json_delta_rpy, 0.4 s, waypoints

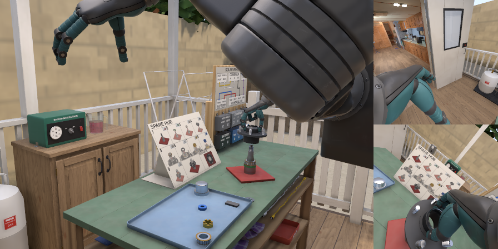R 625 -390 1101, -1 0 -100, 92 38 0, 52, tips 15 13 125, 24 79 126, 6 80 125, -10 42 56. L 335 521 1423, 48 -4 -88, -18 -98 -5, 96, tips 15 12 123, 21 -106 124, 4 -106 125, -13 -107 122. Base. Camera -222 785 1421, 73 -65 -21, -67 -75 2

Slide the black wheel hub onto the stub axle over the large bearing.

{"right": {"position": {"x": 1.3, "y": -4.3, "z": -66.1}, "rotation": {"roll": 0.0, "pitch": -0.1, "yaw": -0.8}, "grip": 0.38, "thumb": {"thumb_x": 2.6, "thumb_y": 37.2, "thumb_z": -10.1}, "index": {"index_x": -1.9, "index_y": -20.2, "index_z": -4.1}, "middle": {"middle_x": 0.0, "middle_y": -18.4, "middle_z": -5.8}, "ring": {"ring_x": 0.0, "ring_y": -0.4, "ring_z": 0.7}}, "left": {"position": {"x": 0.8, "y": -0.6, "z": 0.0}, "rotation": {"roll": -0.1, "pitch": -0.1, "yaw": 0.0}}, "base": {"forward": 0.1, "left": 0.0, "turn_left": 0.0}}
